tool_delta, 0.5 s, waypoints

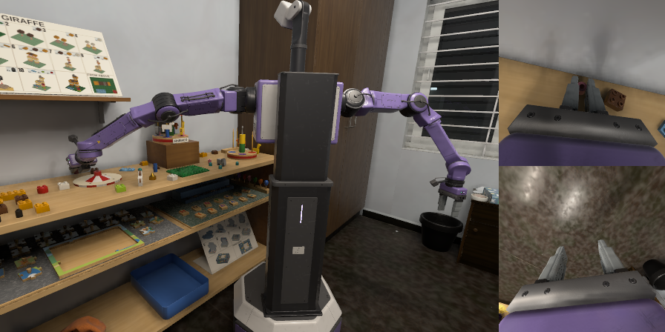R 924 467 1101, 0 100 0, -13 0 99, 60. L -747 307 1087, -67 53 52, 61 0 79, 17. Base. Camera 1120, 1 24 97, 100 -3 0

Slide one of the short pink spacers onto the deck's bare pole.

R499500501500500500500 L481600385441489545484 B500500500
